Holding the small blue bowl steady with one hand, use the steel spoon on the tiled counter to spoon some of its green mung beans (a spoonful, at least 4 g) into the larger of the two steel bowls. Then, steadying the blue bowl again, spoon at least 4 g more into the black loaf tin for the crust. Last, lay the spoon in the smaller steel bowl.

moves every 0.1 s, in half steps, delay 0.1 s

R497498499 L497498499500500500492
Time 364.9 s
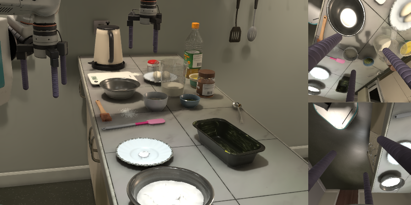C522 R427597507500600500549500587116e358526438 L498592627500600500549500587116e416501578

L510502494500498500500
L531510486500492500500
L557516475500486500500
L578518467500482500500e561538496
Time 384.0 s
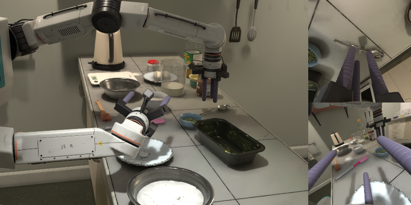C522 R501612522525500597584450478116e388608445 L562633591505600504539494592034e461550580

L496536500502510499500e504528491
L495546499500508500500e509532495
L496542500499504498500
L497532502499502498500
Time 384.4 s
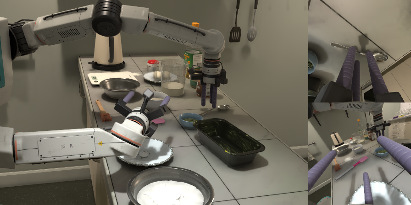C522 R502612522525500597584450478116e388608445 L562641591505600504545494589034e462554578

L497518499
L496508500
hold
hold
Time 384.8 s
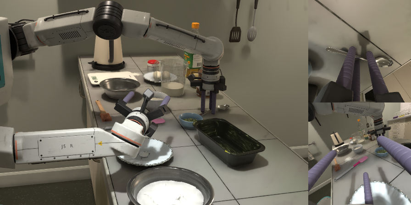C522 R501612522525500597584450479116e388608445 L562645591506600504545494589034e463555578

hold
L497500499
L496504500500498500500
L496508500
L497498499500500500500
L497498499500498500500
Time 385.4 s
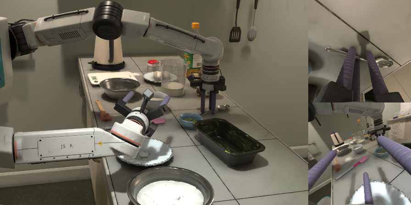C522 R501612522525500597584450478116e388608445 L562645591506600504544494589034e463556579

hold
hold
hold
hold
L496498498502498499479
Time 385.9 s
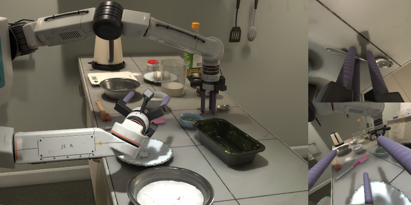C522 R501612522525500597584450479116e388608445 L562645592506600504544494590034e463556579

hold
hold
hold
hold
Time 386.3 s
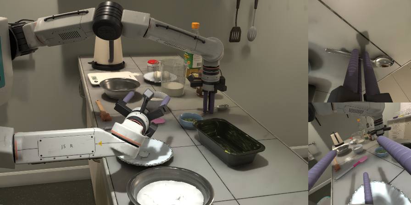C522 R501612522525500597584450478116e388608445 L562646591506600505543493590015e463556578

hold
L496496500499500498497
hold
L497496499500500500500
hold
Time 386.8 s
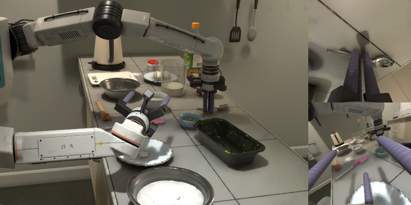C522 R501612522525500597584450479116e388608445 L562645591506600504543494590015e462555578

hold
L496474500
L491448501
L472434491500504500500
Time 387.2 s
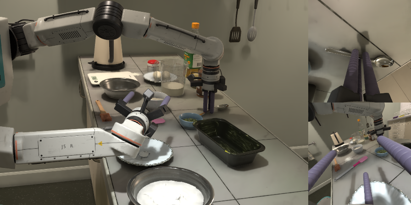C522 R502612522525500597584450479116e388608445 L562642591506600504543494590015e462552578

L447434481500508500500
L430442472500512500500
L421452468500512500500e443438448
L417458463500514500500
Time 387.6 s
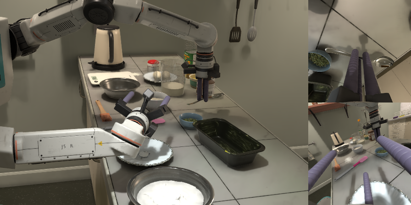C522 R501612521525500597584450479116e388608445 L550630587507600503549494587015e450536569

L415456460501516502500
L414456453501518502500
L417456447501520502500e431458458
L422458439501522502500e434462467
